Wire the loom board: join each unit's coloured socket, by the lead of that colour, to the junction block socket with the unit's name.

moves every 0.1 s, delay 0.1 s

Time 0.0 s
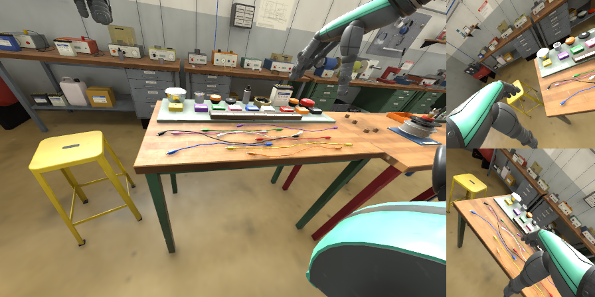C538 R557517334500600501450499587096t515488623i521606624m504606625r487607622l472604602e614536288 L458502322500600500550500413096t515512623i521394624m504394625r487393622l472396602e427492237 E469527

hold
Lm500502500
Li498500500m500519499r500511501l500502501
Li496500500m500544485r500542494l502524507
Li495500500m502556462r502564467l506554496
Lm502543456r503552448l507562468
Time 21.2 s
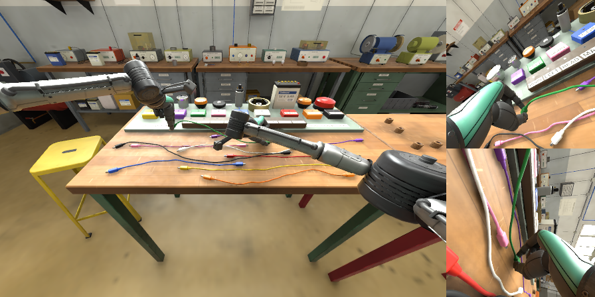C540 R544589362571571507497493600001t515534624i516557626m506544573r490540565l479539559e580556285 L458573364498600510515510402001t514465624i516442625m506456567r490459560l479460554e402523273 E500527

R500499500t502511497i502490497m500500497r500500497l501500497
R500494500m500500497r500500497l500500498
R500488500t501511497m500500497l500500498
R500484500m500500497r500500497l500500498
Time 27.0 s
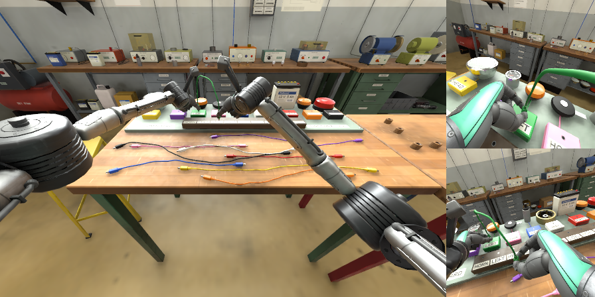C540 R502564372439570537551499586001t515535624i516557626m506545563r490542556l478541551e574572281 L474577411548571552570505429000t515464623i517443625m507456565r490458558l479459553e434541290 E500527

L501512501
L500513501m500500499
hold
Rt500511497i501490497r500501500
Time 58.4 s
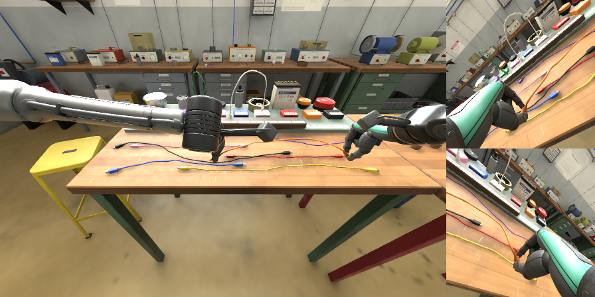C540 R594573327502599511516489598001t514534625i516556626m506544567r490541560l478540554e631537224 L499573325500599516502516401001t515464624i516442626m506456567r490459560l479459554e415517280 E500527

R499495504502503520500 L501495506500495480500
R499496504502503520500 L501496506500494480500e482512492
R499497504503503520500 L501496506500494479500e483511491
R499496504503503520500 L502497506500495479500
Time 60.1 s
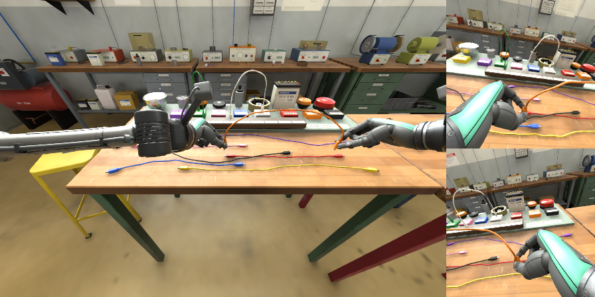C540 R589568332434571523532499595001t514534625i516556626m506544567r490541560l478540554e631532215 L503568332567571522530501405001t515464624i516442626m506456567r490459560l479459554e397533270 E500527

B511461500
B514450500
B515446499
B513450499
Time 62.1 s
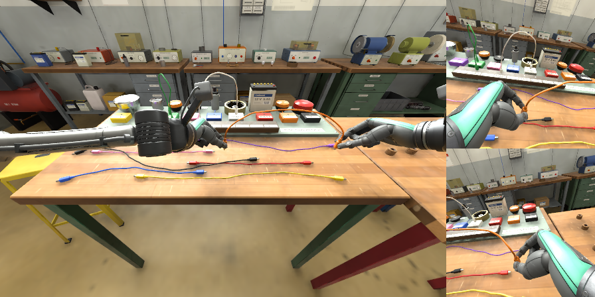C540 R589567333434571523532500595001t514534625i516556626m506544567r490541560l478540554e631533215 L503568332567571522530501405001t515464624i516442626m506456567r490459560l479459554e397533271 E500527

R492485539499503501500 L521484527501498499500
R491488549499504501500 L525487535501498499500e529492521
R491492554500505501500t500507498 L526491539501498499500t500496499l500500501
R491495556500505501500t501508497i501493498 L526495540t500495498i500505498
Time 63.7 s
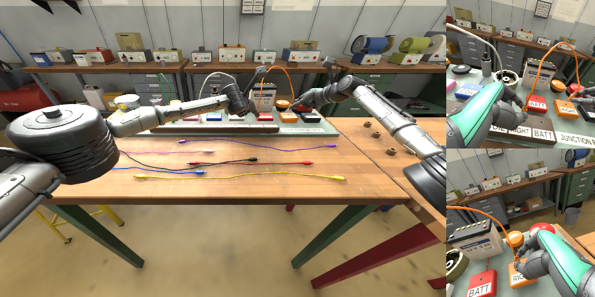C540 R581571403435568534550505586001t513535624i517556626m506545563r490543556l478542551e593549281 L537571383568567529537503407000t515464624i517442625m506455563r490457557l478458551e447538291 E500527

Rt501505499i500494498m500499502r500499502l501499501 Lt501497499i500504499m500501502r500501501l501501501
Rm500499503l501499502 Lt501496499m500501503r500501503l501501502
Rt501506498m500499503r500499503l501499503 Lm500501503
Lm500500503l500501502
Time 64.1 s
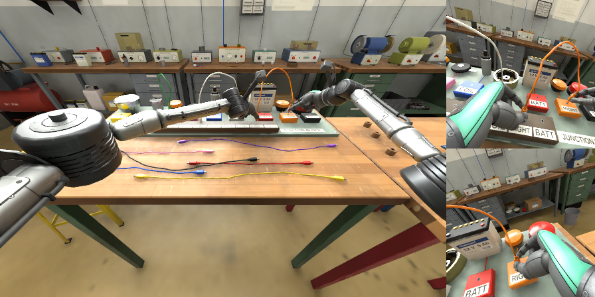C540 R581572403435568535551504586001t513534625i516557626m506544565r490542558l478541552e593550281 L537573383568567530537503407001t515464625i516441626m506456565r490458558l478459552e447539291 E500527

R500500500 L499500500
R500500500500500499500
R500501500 L500501500499499501500
R500501499500500498500 L500502499
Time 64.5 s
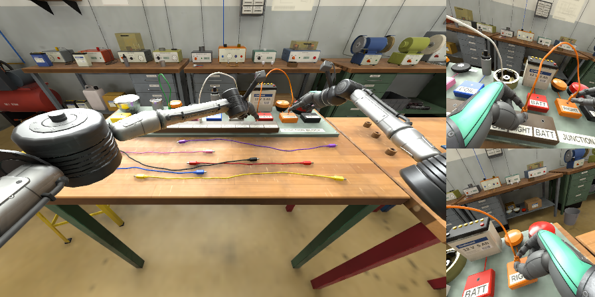C540 R581573403436568535551504586001t513534624i516557626m506544567r490541560l479540554e593550281 L537573383568567530537503407001t515465625i516442626m506456567r490458559l478460554e447539291 E500527

R500502499 L500503499499500502500
R500503499500500499500 L500504499
R500504499500500499500 L500504500
R500504500 L500504500
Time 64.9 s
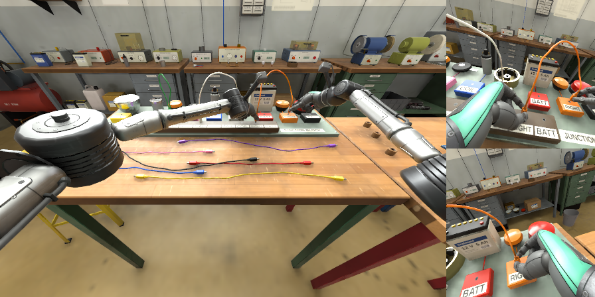C540 R581574403437570535551503586001t513534624i516557626m506544567r490541560l479540554e593550281 L536575383567569529538503407001t515465625i516442626m506456567r490458559l478460554e448539291 E500527

R500504500 L500503500
Lt500495498i501505498r500500501l501500500
Ri501494498m500500501 Lt499494498i501506498
Rt501507498i501493498 L501502500t499493498i501507498m500500499r500500499l501499499
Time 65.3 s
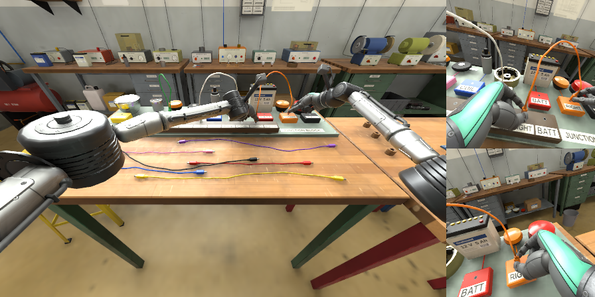C540 R581575403437570535551503586001t514534624i516556626m506544567r490541560l479540554e593551281 L536575383567568529538503407001t515464624i516442625m506456567r490458559l478460554e448540291 E500527

Rt501509498i501492498m500500499r500501499l500500499 Lt499492498i501508498m500500498
R500502500t501512496i502489496 Lt500489496i502511496m500500497r500499498l500499498
R500505501t502519493i503481492 L501505501t501481493i503519492
R500508501t503526489i505474487m500500498r500500498l500501499 L501508502t502476490i504524489r500499498
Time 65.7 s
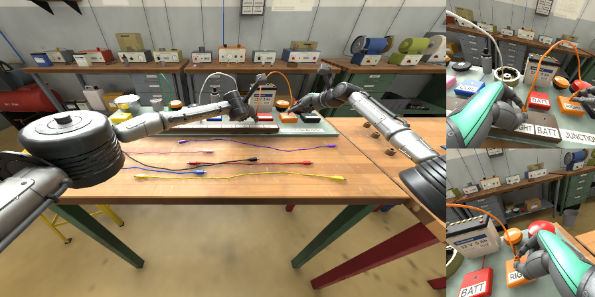C540 R581575403437570535551502586001t514535624i516557626m507544567r490542559l478540554e593551281 L537576383567568529538503407000t515464624i516442625m506456566r490458559l479459553e448540291 E500527

R499510502m500501498r500501498l500501498 L501510502t502475490m500499499l500500499
R499512502m500501498r500501498 L501512502m500499498
R499513503i505475488m500501498 L501513503r500500499l500499499
R500515503r500500499 L501514503
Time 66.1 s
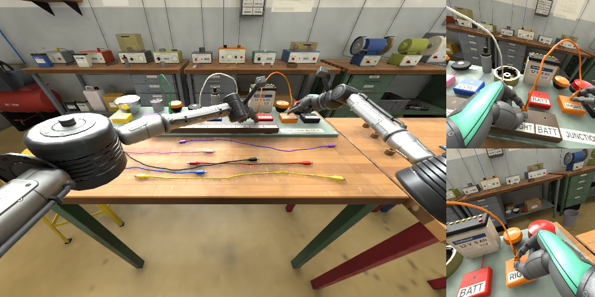C540 R581576404437570535551502586000t514536624i517555626m507545564r490543557l478541552e592551282 L537577384567568530537503407000t515463624i517443625m506455564r490457557l478459552e449542292 E500527

L501512503
hold
hold
hold
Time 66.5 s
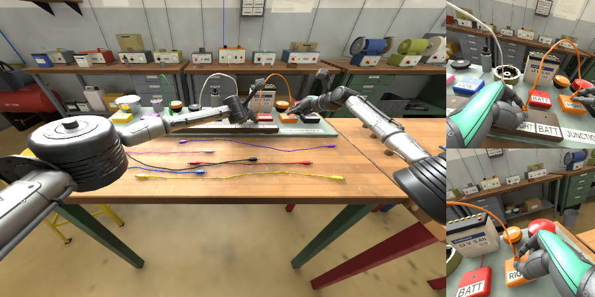C539 R581577404437569536551502586000t515536624i516555626m507545563r490543556l478541551e592552283 L537578384567568530537504407000t516463624i517443625m506455563r490457556l478458551e449542292 E500527

hold
R500505501 L501505501e500496500
R500500500t501519493i503481492 L501500500t500482493i502518492
R500500500t500507498i501493498 L501500500t500494498i500507498
R500499500t500499500i499500500 L500500500t500501500i501500500
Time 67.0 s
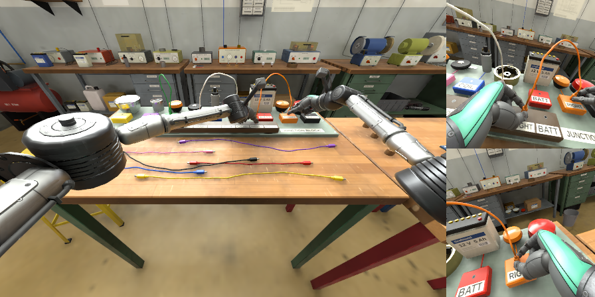C540 R581577404437570535551502586000t514536624i516555626m507545563r490543556l478541551e593552282 L537578384567568530537503407000t516463624i517442625m506455563r490457556l478458551e449541292 E500527

Rt500499500i496501500 Lt501501500i501499500
Rt500498500i499501499 Lt501502500i501499500
Rt500498500i499502499 Lt500502500i499498500
Rt501495500i499507499m500500502r500499501l500499501 Lt500506500i499494500m500501502r500501501l500501501
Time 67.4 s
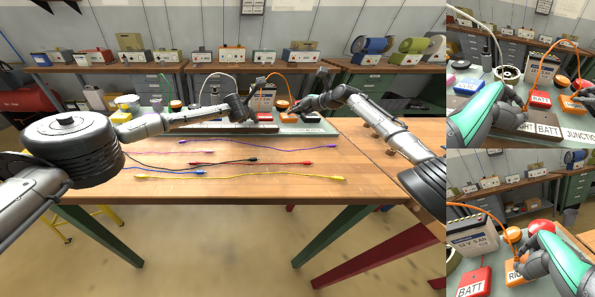C540 R581577403438570535551503586003t514533624i516557626m507545563r490543556l478541551e593551281 L537578383567568529538503407002t516465624i518441626m506455563r490457556l478458551e449540291 E500527

Rt501492500i498510499m500501504r500498504l500499504 Lt499507500i498493500m500501505r500502504l500500503
Rt501495500i499507500m500499505r500499504l500499503 Li498495500m500502507r500501504l500501504
Rt500498500m500498507r500497504l501499506 Lm500501507r500502504l501502506
Rr500499505 Lm500500505r500501506
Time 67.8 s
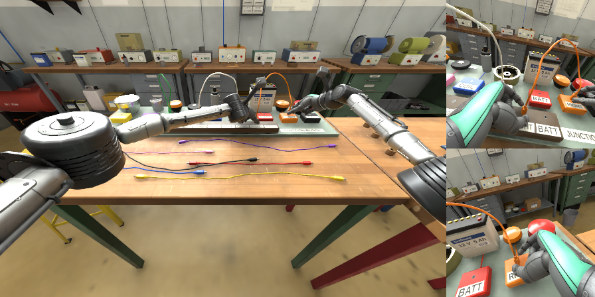C540 R581577403438570535551503586014t515527624i515566625m507546567r490541560l478540554e593551281 L537578383567569529538503407012t515472624i516434626m507456567r490459559l478458554e448541291 E500527

Rt500501500m500499505l501499504 Lm500499504l501501502
Rr500501503 Lm500500502r500499503l500500502
Rr500500502 Lm500500502r500500502
Rm499500501 L499499499r500500501l500500501
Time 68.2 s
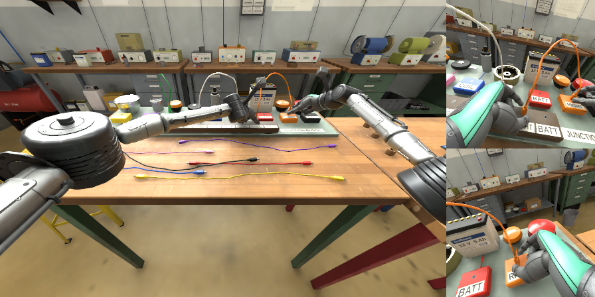C540 R581577403438570535551503586013t515527624i515567625m507543572r490540564l479539559e593551281 L537578383567569529538503407013t515473624i515433626m507456573r490460565l478460558e448541291 E500527

R503495498 L497495498
R506490496 L493490497l501501501
R510483493500500499500 L488484495499500501500
R510481491500499498500t500502500i500498500 L484482492498499502500t500498500i500502500
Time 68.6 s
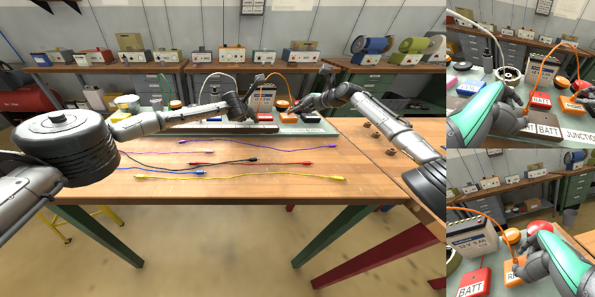C540 R582575403438570535551503586013t515527624i515567625m506543574r490540566l479539559e594551280 L535576382567568529538503407013t515473624i515434626m507457574r490460566l478461559e447540291 E500527

R504483490500498494500t500505499i500495499 L480483490497499505500t500496499i500505499l500500499
R497488488499497490500t500501500i500498500 L477487489496498508500t500499500i500502500l500499500
R490490485498496488500t501505499i501495499 L472489487494498511500e483482497
R487490483498496487500t500498500i500501500 L467489484493498512500e480479495
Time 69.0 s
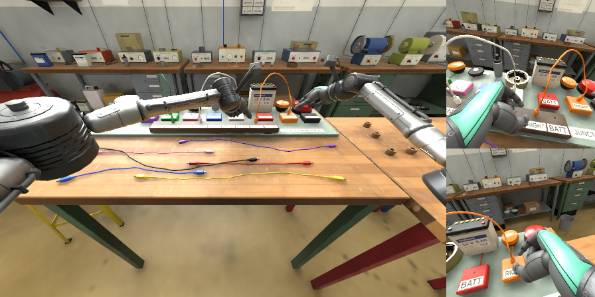C540 R584568398444576532548498588008t515530624i515564625m506543574r490540566l479539559e599549277 L526569378560575528540502408009t515470624i515436625m507457574r490460566l479461560e439535290 E500527

R484490480498495486500 L461489482492498512500e477480494
R482490478498495485500t500497501i499502501e513491491 L457489480492497513500l500501500e474482492
R481493476497496485500 L453491479492497513500e472486490
R480493476497496486500 L451491479492497513500e472485488
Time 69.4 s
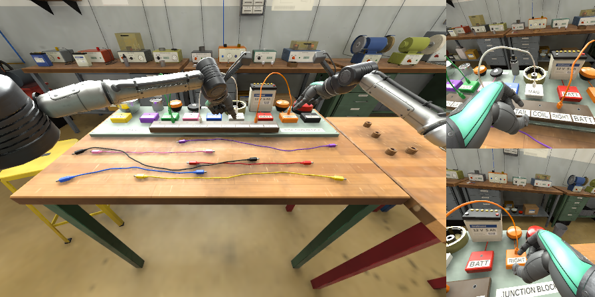C540 R578565389459587527542492590010t515529624i515565625m506543574r490540566l479539559e605547273 L509565370545587521543500410010t515471624i515436626m507457574r490460566l479461560e430527288 E500527

R478494475497495486500 L450494479492497513500e473486487
R477494476497495486500m500500501 L450496479492497513500
R478495476497496486500 L449499481492497513500
R478497476497496486500 L447500483491497513500
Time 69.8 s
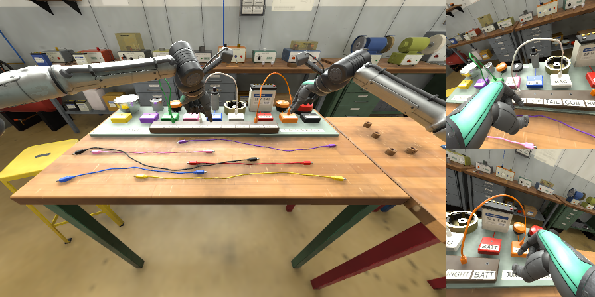C540 R570563380474594523536488593010t515529625i515565626m506543574r490540566l479539559e608544271 L491563363530594515546499411010t515471624i515436626m507457574r490460566l478461560e418522283 E500527

R477498476497495486500 L447503485491498513500e479495487
R476499476497495486500 L447504487492497513500e480494486
R476500476497496486500 L447506489492497513500e482496487
R476501477497496486500 L446507490492497513500e483499488
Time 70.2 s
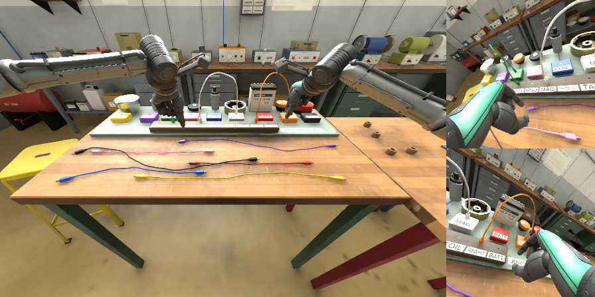C540 R561562369495598517526485595010t515528625i515565626m506543574r490540566l479539559e608542271 L466564356510599504551498414010t515471624i515436626m507457574r490460566l478461560e409520277 E500527

R476502477497495486500 L446510492492497513500e484501489
R476503477497495485500 L447510493492497513500e486502490
R476504477498496485500 L447510495492497513500e488502491
R476506477498496486500 L447510495493497513500e489503492
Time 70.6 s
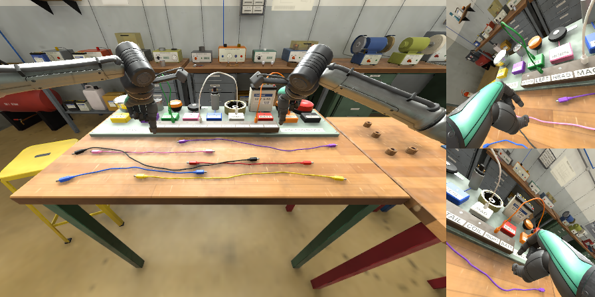C540 R552563359514598514517483597010t515528625i515565626m506543574r490540566l479539559e605540274 L443568352492599493554498416010t515471624i515436626m507457574r490460566l478461560e402520272 E500527

R476507477497496486500 L447511496493497513500e490503492
R476508478497496486500 L447512497493497513500e492504494
R476510479497496486500 L447512498492497513500e494505496
R476513480497496486500 L447514498492497512500e495505497
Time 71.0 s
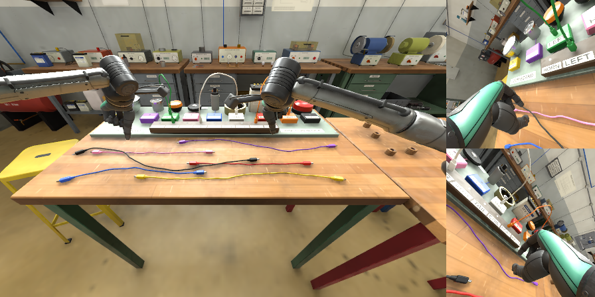C540 R542566350533594513508484598010t515529625i515565626m506543574r490540566l479539559e599539278 L420573351475595482558500419010t515471624i515436626m507457574r490460566l478461560e398521269 E500527

R477514481497495486500 L447513499493497512500
R478515482497495485500 L447512500493497513500
R480519483497496485500 L448513499493497513500
R481521486498496486500 L451512500493498513500
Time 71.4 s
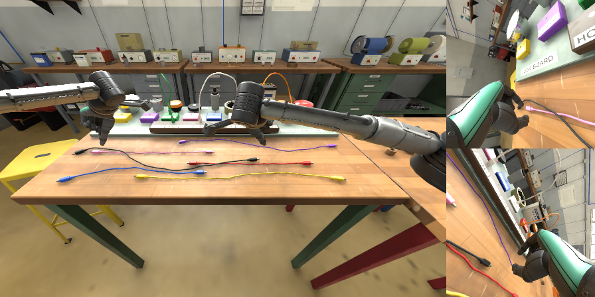C540 R534572343551585512499487599010t515528625i515565626m506543574r490540566l479539559e591539283 L398578350460587470562502421010t515471624i515436626m507457574r490460566l478461560e396524268 E500527

R485522490498496486500 L455512500493498513500e504504506
R488520493497496486500 L461510501493498513500
R492516496497497489500 L471507501494498511500
R495511498499498492500e488499504 L480505500496498507500
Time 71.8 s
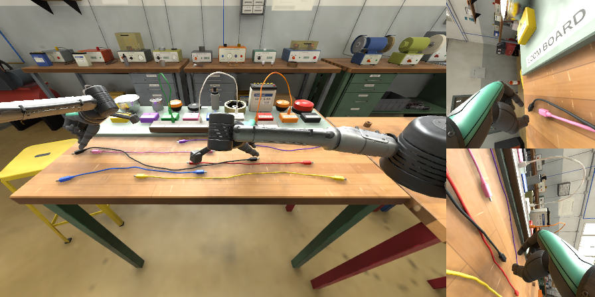C540 R529579339565575512492491599010t515529625i515565626m506543574r490540566l479539559e582540287 L381582350448576461564504423010t515471624i515436626m507457574r490460566l478461560e397526269 E500527

R498507499 L490502500498499504500
R499502499500499499500 L497500500
hold
hold
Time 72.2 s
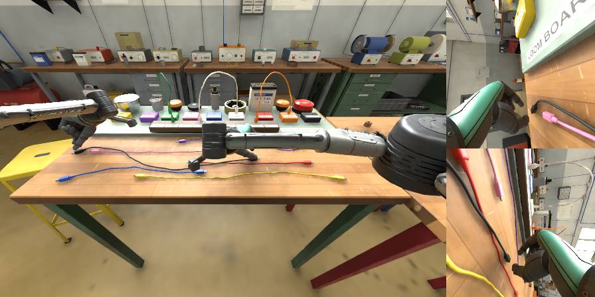C540 R527582338570570513489493599010t515529625i515565626m506543574r490540566l479539559e579540288 L375583350444571457565506424010t515471624i515436626m507457574r490460566l478461560e399527271 E500527

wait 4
L500500500
hold
hold
hold
R500505500 L501505499500501500500
R499510501 L501510499500502500500
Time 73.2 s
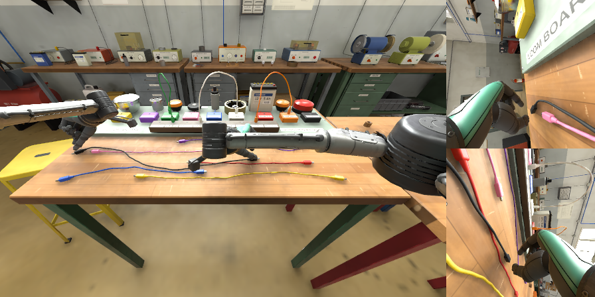C540 R527582338570571513489493599010t515529625i515565626m506543574r490540566l479539559e579540288 L375583350444571458565506424010t515471624i515436626m507457574r490460566l478461560e399527271 E500527

R499515501 L500514500
R499515501t500503500i500496500 L500514500500501500500t500498500i500504500
R500512500t500506500i501494500 L501511500t500495500i501506500
R500506500i501493500 L501507500i501506500
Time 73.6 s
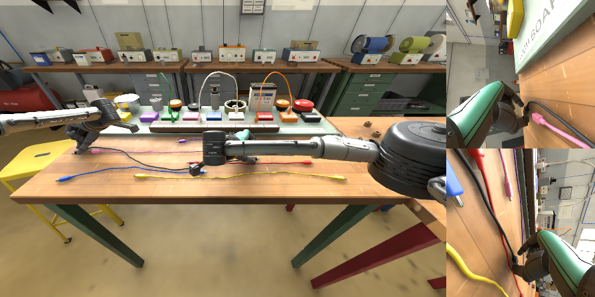C540 R527588339570570513489493599009t515529625i515563626m506543574r490540566l479539559e578543288 L375589350443571459563506422009t515471624i515437626m507457574r490460566l478461560e398529271 E500527

R501504500t501506500i501493500 L500503500t501496500i501506500
Rt502507500i500494500 Lt501495500i500506500
Rt502507500i500493500 Li501507499
Rt503506499 Lt502495500
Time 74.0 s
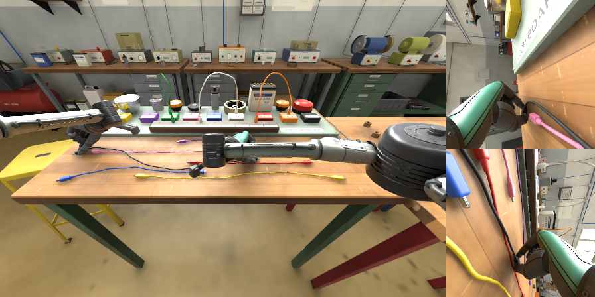C540 R527589339570570513489493599002t512533625i516557627m506543575r490540566l479539559e577544288 L376590350443571459563506422002t513467625i516442627m507457574r490460566l478461560e399530272 E500527

Rt504512497i502488497m500500498r500501499l500500499 L500502500500500500500t502496499i501507498
Rt505517495i503484495m500500497r500500497l501500497 Lt503492497i502511496m500500498r500500497l501499498
Lt503490496i502514495m500500497
R501501501m500500497r500500497 L500501500m500500497r500500497l501499497
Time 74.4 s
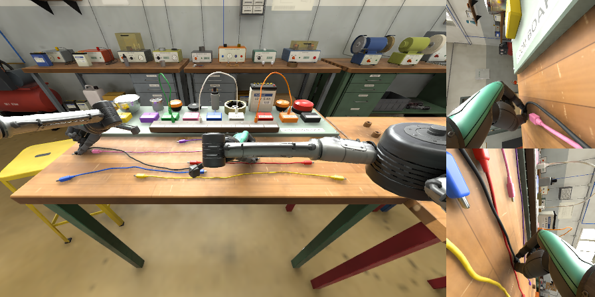C540 R527589339570570513489493599000t511533625i517554626m506543572r490540564l479539557e577544288 L376590350442571459563506422001t514466624i516444626m507457573r490460565l479461559e399530272 E500527

R501496500m500500497r500500497l501500497 L500496500t502489497m500500497r500500497l501500497
R501491500m500500497 L500490500m500500497r500500497e497500497
R501485500m501500497r500500497 L500485500t502491498i502511497m500500497r500500497l500500498e496499495
R500484500t504517495m501500497r499500497l500500498 L500485499t501494499i501508498m500500497r500500497l500500498
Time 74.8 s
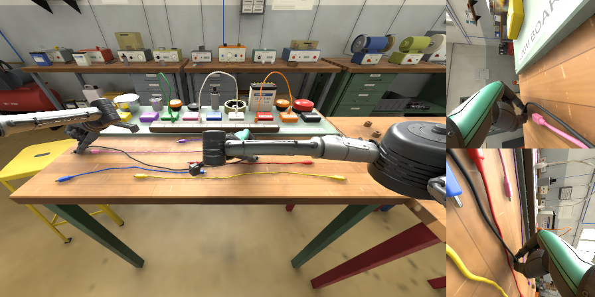C540 R527587339570571513489493599000t512533625i518553626m506543569r491540560l480539554e578543288 L376587350442571459563506422001t514466624i516445626m507456569r490460561l479461556e398530271 E500527

R500490499 L500490499i501506498m500500497r500499498
Rm500500497r500501498l500501498 Lm500499499l500499499
L500499500r499498500
Lm500500501
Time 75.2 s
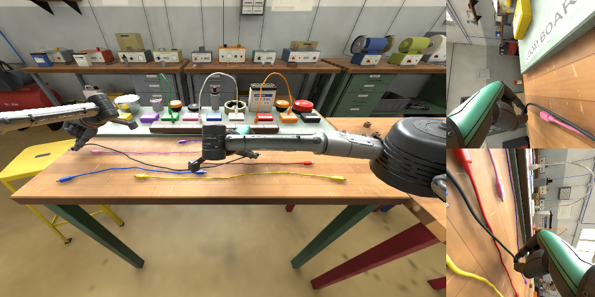C540 R527584339570571513489493599000t512533625i518553626m507543566r490540558l479539552e578541288 L376584350442571459563506422002t514467625i516445626m507456566r491459559l479460554e397530270 E500527

R500499500m500501498r499501499l500501499
hold
hold
R499499500m500501499r500502499l500501500
hold
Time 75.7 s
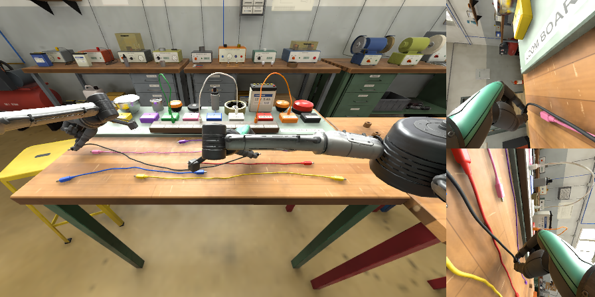C540 R527584339570571513489493599001t512533625i518553626m507544563r490541557l479541551e578541288 L375584350443571459563506422001t514467625i516444626m507456567r490458559l479459554e397530270 E500527

hold
hold
R503495501501502503500 L507498500502500498500
R507490503503504506500 L515496500504500495500
R513483506505507510500 L527493499506501491500
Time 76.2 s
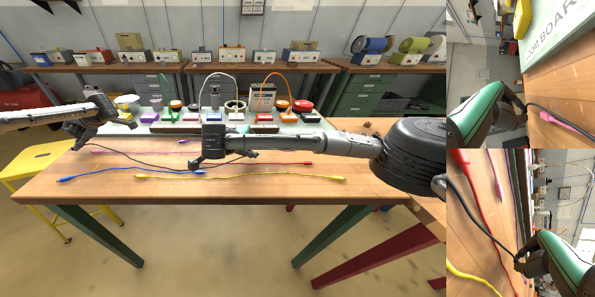C540 R527583339569571512490492599001t512533625i518553626m507545563r490543556l478542551e578541288 L376584350443572460563506422001t514467625i516444626m507456567r490458559l479459554e397529270 E500527

R518478508506510513500 L536491498508501488500
R523476513507511515500e522494492 L544489499509500487500
R527478517507511515500e524494490 L548488499509500487500t501493498i501507498r500500501l500500501e500492498
R531480520507510515500e525496489 L551487500509500488500i501506498e502492500
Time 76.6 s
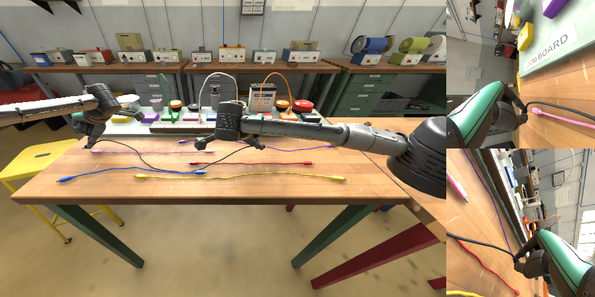C540 R533575343557581511505484599001t512533625i518553626m507545563r490543556l478542551e586540285 L391581350454583468563505422001t514467625i516444626m507456567r490458559l479459554e395528268 E500527

R532482522507510515500 L553487500509501488500t501492498i501507498e503492501
R533484523508511515500 L553488500509501487500t501493498i501507498l501500500
R533485524508511515500 L553486501509501487500
R533488524507510515500 L552488501509500487500i501508498r500500499
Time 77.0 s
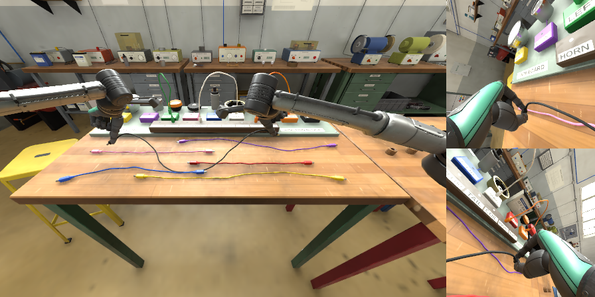C540 R546568352540591513524477594001t512533625i518553626m507545563r490543556l478542551e595539281 L412576350470593481563504422001t514466625i516444626m507456567r490458560l478459555e396525268 E500527

R533490525507510515500 L552488502509500487500i501507498
R534491525507511515500 L552488503509501487500e510495508
R533492525507511514500 L553488503509501488500
R533492525508510514500 L553487504509501488500
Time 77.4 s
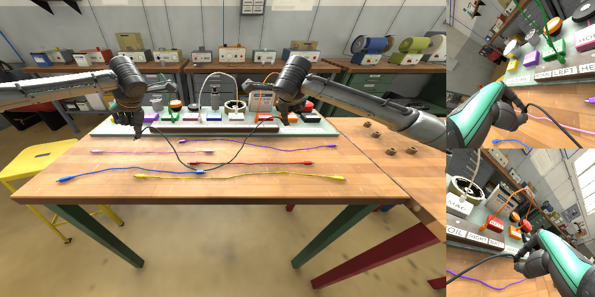C540 R559564362522596517543475587001t511533625i518553626m507545563r490543556l478542551e601540277 L435572351487599493563503422001t514466625i516444626m507456567r490458560l479459554e399524271 E500527

R533495525508510515500 L552489504509501487500r500500501
R534495525508511515500 L552489506509501487500e516498512
R533496525507511515500e505500497 L552490508509501487500e518497511
R533497525507510515500 L551490511509501487500e518499512
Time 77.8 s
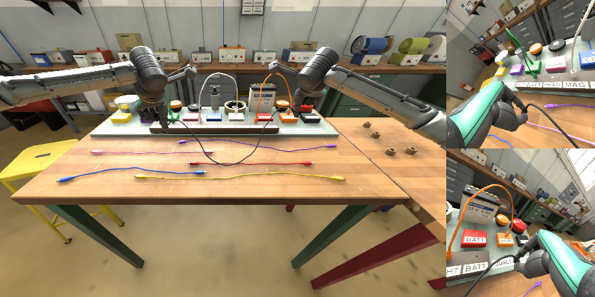C540 R572561373504597525560477577001t511533625i518553626m507545563r490543556l478542551e604542274 L457567354505600506562502422001t514466625i516444626m507456567r490458560l479459554e405523275 E500527

R533497526508510515500 L550491512510500487500t502493498e520501513
R532498525508511514500 L550492515510500487500e523502514
R532501525507511514500t506516495 L549494519510501487500e524505514
R532502526507510515500 L546498524509501488500e525506513
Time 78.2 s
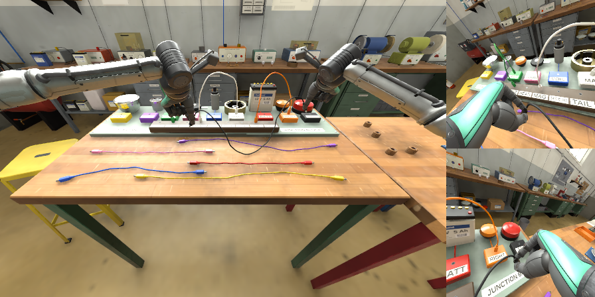C540 R585560384488593535575485565001t511533625i518553626m507545563r490543556l478542551e605542274 L479563359523596519562501422001t514466624i516444626m507456567r490458560l479459555e414523281 E500527

R532504525508510515500 L543502527509501488500t501492498i501508498r500500499
R529506524508511515500 L538507530510501487500t501490497i501509497m500500499l500500499
R527507522507511515500 L532509532510501487500i502510497m500499498r500499498l500500498
R522510518507511514500 L524512530510501487500t502489497i502511496m500500497r500499497
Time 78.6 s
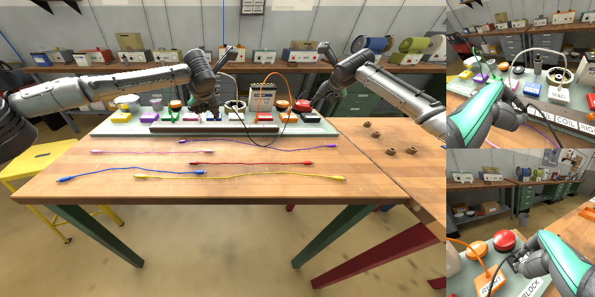C540 R598561395475585547585496552001t512533625i518553626m507545563r490543556l478542551e601543276 L498563370539587530561500421001t514466624i516444626m507456567r490458560l479459554e424527286 E500527

R517512514507511514500 L518513527510500488500t503488496i502512496m500500497l500499498
R511515509506509512500 L512516520508500490500m500500498r500499498
R507516505505506508500 L507516513506500492500i502511496l500499499e503512501
R503515502503503504500 L502515506m500499499
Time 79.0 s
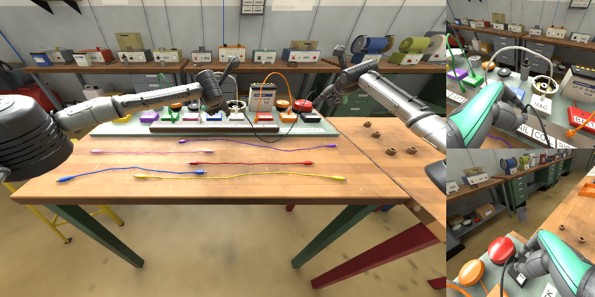C540 R605565401467575558591509540001t512533625i518553626m507545563r490543556l478542551e598545279 L507568381552576539560500420001t514466624i516445626m507456564r490458557l478459552e430534289 E500527

R501511500 L499511502502500499500t502490498i501510497l500500499
R500507499 L499507500501500500500t502493499i501507498l501500500
Lt502494499i501506498m500501502r500501501l501501501
Li501506498m500501503r500501502l501501502
